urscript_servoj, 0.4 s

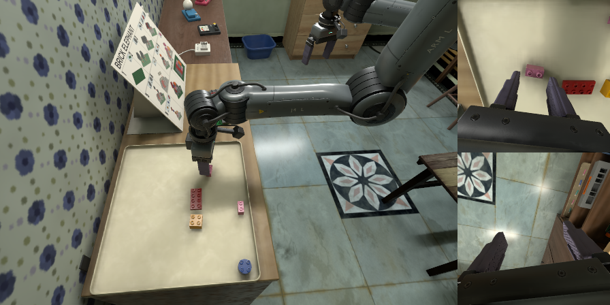R joints 15 -9 -31 78 7 -95 25, 463 7 127, 0 0 -100, 0 100 0, 94. L joints 1 -1 57 87 23 -86 -23, 235 577 50, 1 0 -100, -84 55 0, 45. Torso joints 657. Base. Camera -139 708 609, 54 -29 -79, -45 -89 3
servoj([0.2631, -0.1513, -0.5458, 1.3563, 0.1200, -1.6593, 0.4446]) # right
rq_move(0) # right
servoj([0.0244, -0.0176, 0.9939, 1.5148, 0.3965, -1.5057, -0.3965]) # left
rq_move(132) # left
set_torso([0.657])
set_base([0.000, 0.000, 0.0000])

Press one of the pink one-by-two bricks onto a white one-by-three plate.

servoj([0.0360, -0.0163, 1.0029, 1.4849, 0.3981, -1.4804, -0.3900]) # left
set_base([0.000, 0.000, 0.0001])
